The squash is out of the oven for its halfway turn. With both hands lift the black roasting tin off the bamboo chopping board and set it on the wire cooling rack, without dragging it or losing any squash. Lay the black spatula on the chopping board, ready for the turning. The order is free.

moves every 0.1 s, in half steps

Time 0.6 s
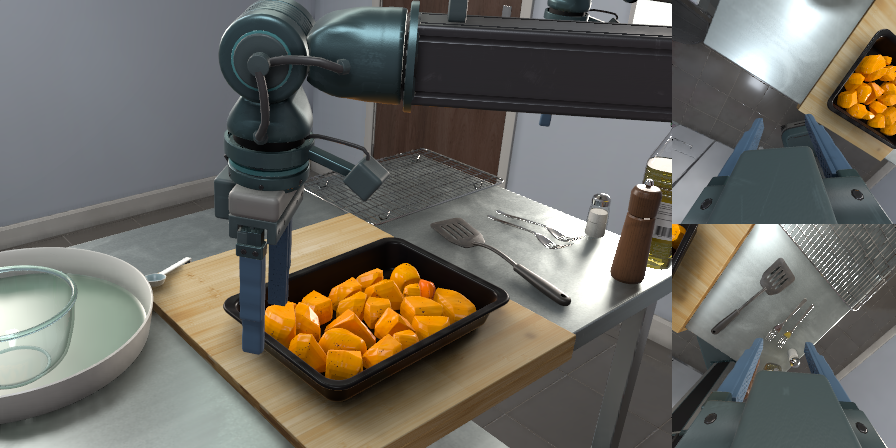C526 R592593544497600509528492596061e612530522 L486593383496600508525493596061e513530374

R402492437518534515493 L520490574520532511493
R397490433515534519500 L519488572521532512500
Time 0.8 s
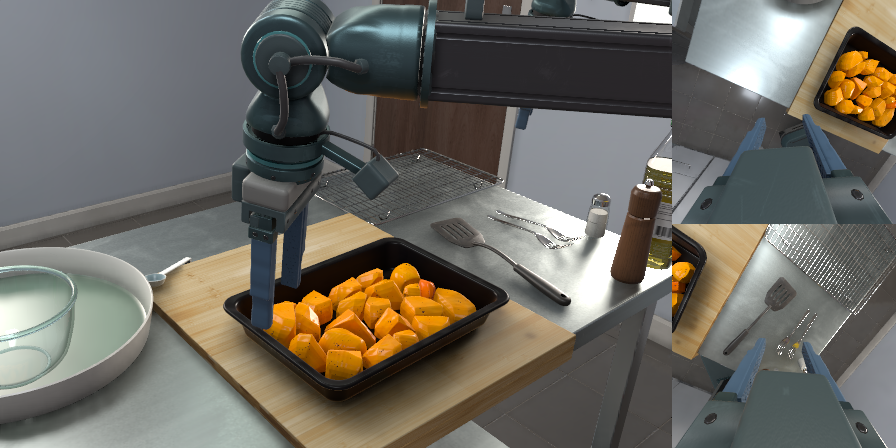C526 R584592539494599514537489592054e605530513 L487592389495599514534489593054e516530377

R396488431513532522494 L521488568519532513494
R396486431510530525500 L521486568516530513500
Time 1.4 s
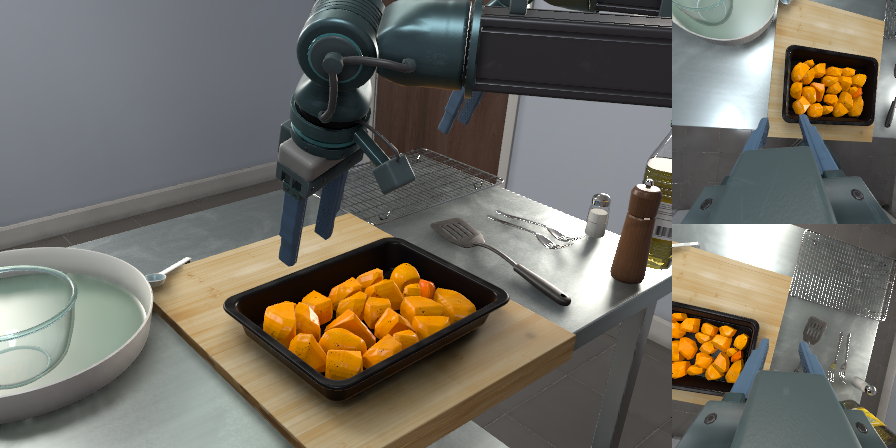C526 R547588515475593529569496572044e586530488 L494588413488592536566480573044e526530385

R411484435498520526500 L520482550514520512500
R432486448499514520500 L516486537510516510500
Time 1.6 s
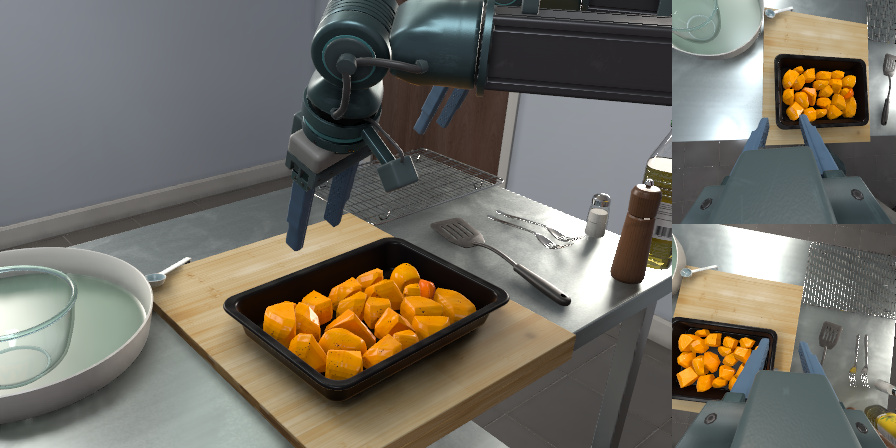C526 R538587508469590530574503567044e581530481 L496587418487590541572480567044e528530386

R456488465498510514500 L511488526507510507500
R478492479 L508492514504506502500
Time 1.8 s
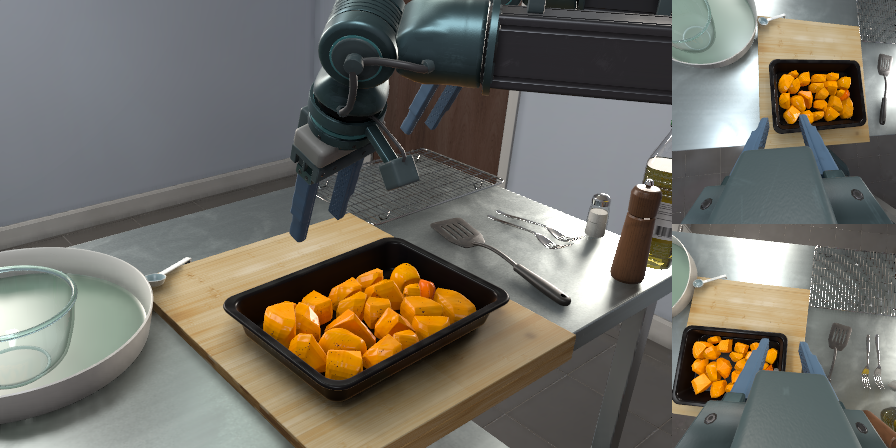C526 R535587506467589531576505565044e578530478 L496587420486589543574480565044e530530387

hold
hold
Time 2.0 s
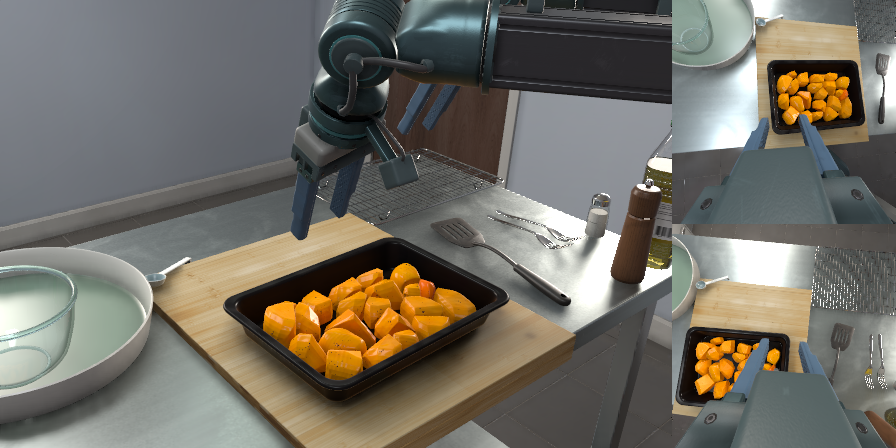C526 R533586505466589530576506565044e577530477 L496586421487589544575480564044e530530388

hold
R502496499
hold
L505496497501500502500
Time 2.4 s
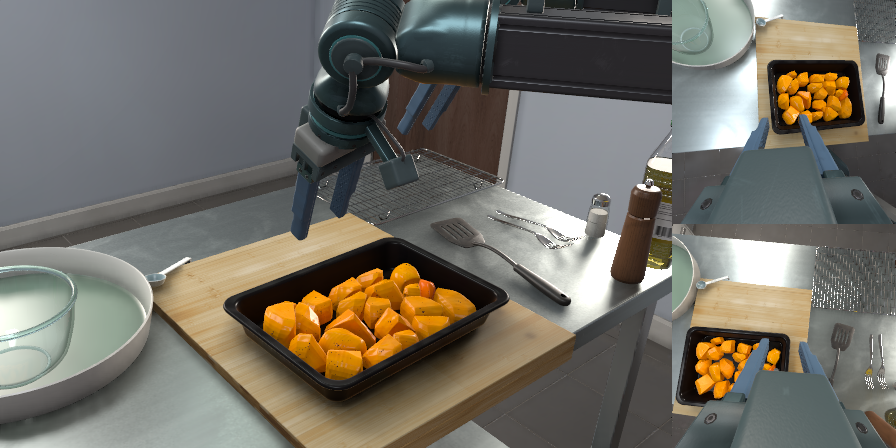C526 R533586505466589530576507565044e577530477 L496586421487589544574480564044e530530388

hold
R503496500501500502500 L503496498
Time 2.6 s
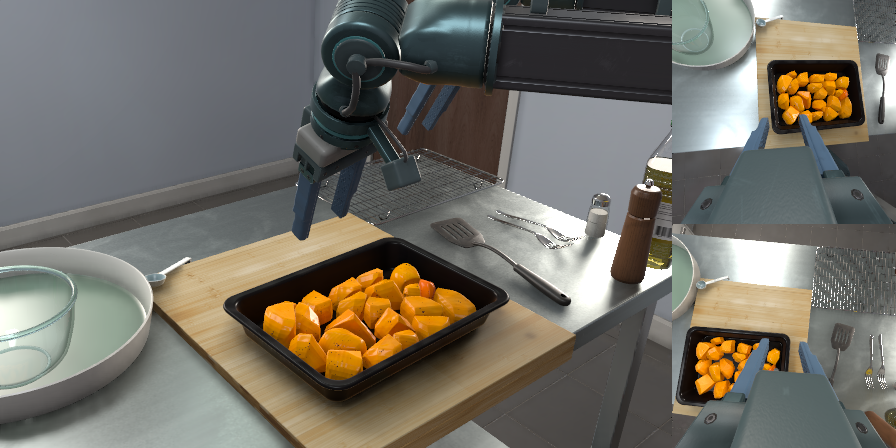C526 R533586505466589530576507565044e577530477 L497586420486589544575480564044e530530387

hold
hold
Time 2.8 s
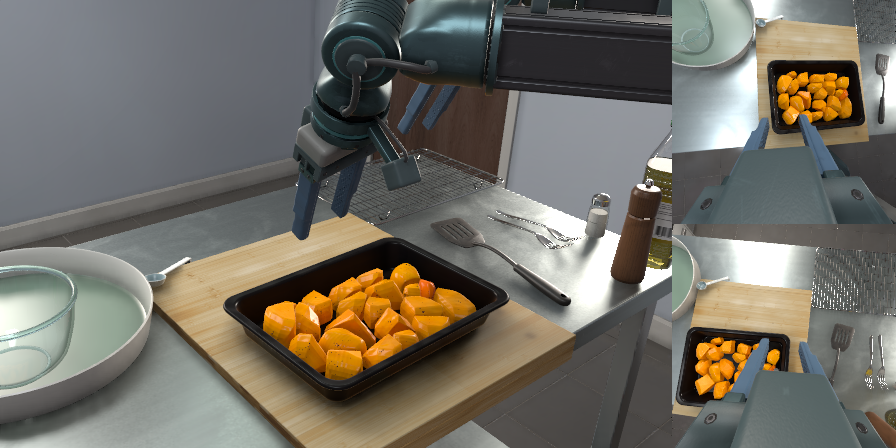C526 R533586505466589530576507565044e577530477 L497586420486589544575480564044e530530387

hold
R502504499e497506500 L502504499e497506500
R502514499e497518500 L502514499e497518500
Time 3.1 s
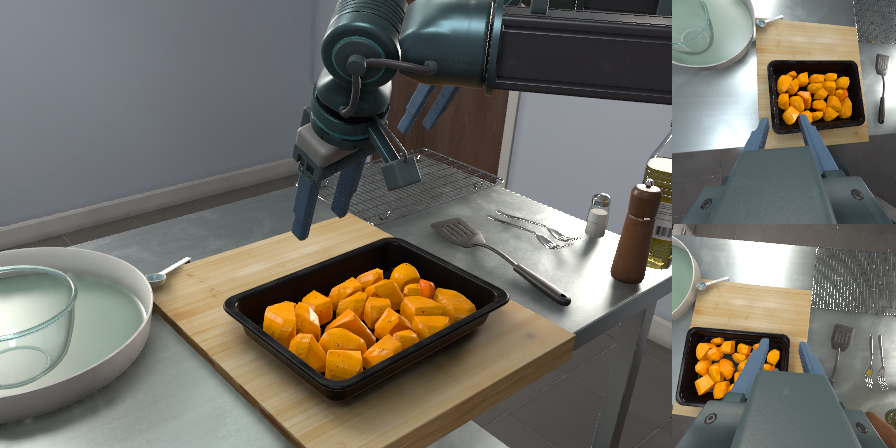C526 R533587505466589530576507565044e577531477 L497587420486589544575480564044e530531387

R502528499e498530501 L502528499e498530501
R503540498e498540501 L502538499e498540501
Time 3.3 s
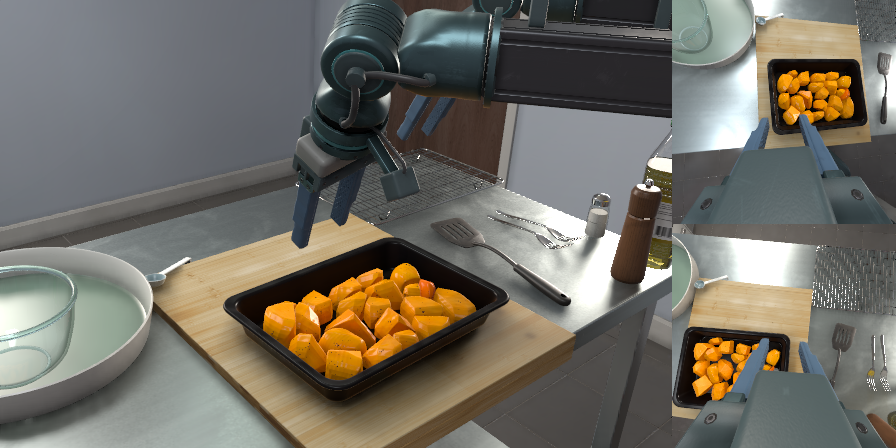C526 R533590505466589531576507565044e577534477 L497590420486589544575480564044e530534387

R503550498e495544503 L502550499e496544505
R502554499e492544506 L502554499e496544508
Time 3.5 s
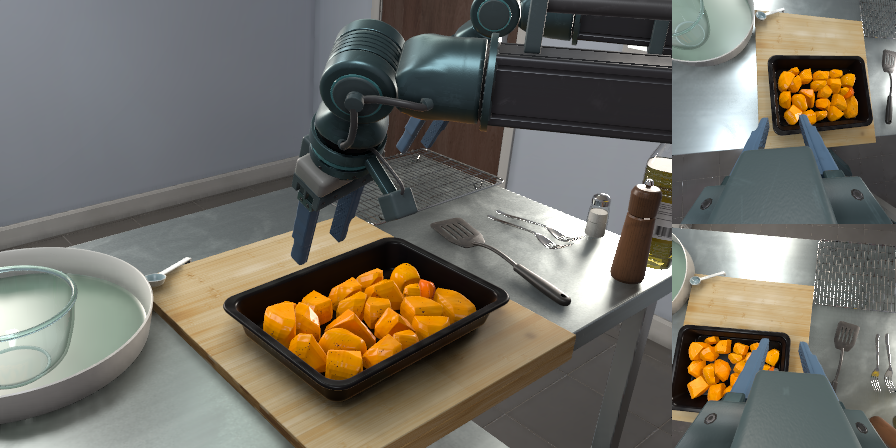C526 R533595505466589530576507565044e577539477 L497595420486589543575480564044e530539387

R502552499e493544505 L504552499e496544505
R502552499e495544503 L504552499e498544504
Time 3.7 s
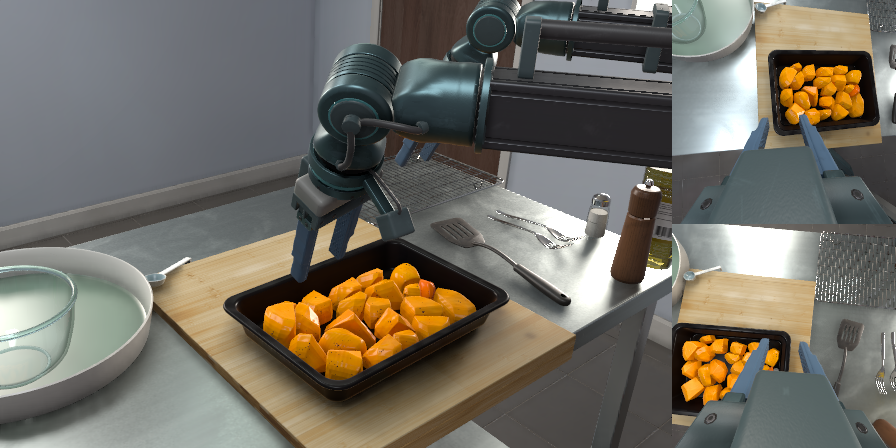C526 R533599505467590529576507565044e577544477 L497599420487589543574481564044e530544388

R502550499e497544502 L503550498e497544502
R502552499e497544502 L502552499e497544502
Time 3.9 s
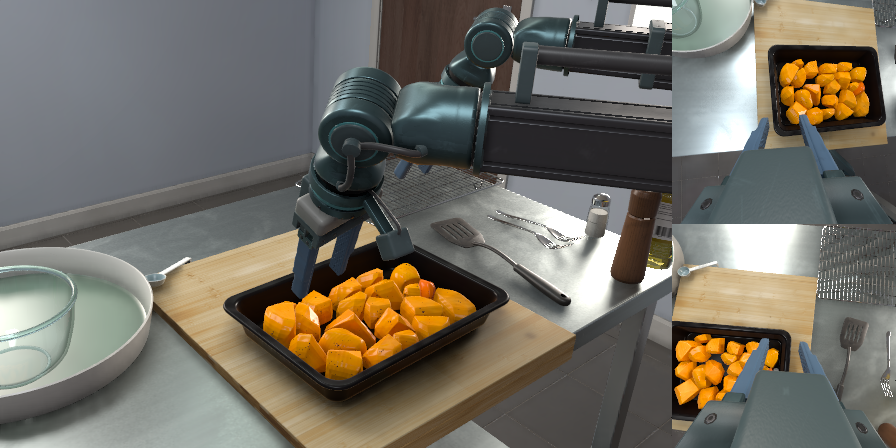C526 R533605505467590529576507565044e577549478 L497605420487590542574481564044e530549388

R502550499e498544501 L502550499e496544501
R502550499e498544501 L502550499e496544501
